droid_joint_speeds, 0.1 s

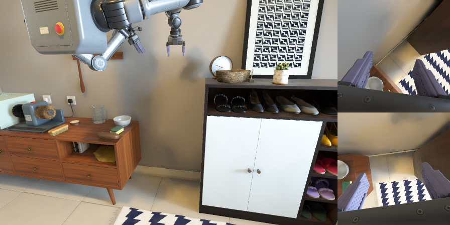R joints 113 51 -105 97 -73 3 -58, 593 -293 576, 37 9 -93, 25 -97 1, 94. L joints 44 -17 -16 94 23 -111 143, 611 -2 602, 40 -35 -85, -65 -76 0, 72. Torso joints 495. Base. Camera -636 -753 573, 87 37 -31, 39 -92 -1

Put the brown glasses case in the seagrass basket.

[-0.06, 0.04, 0.02, 0.18, 0.07, -0.04, -0.03, 0.09, -0.01, 0.01, 0.00, 0.01, 0.00, -0.01, 0.00, 0.23, -0.001, 0.000, 0.000, 0.00]
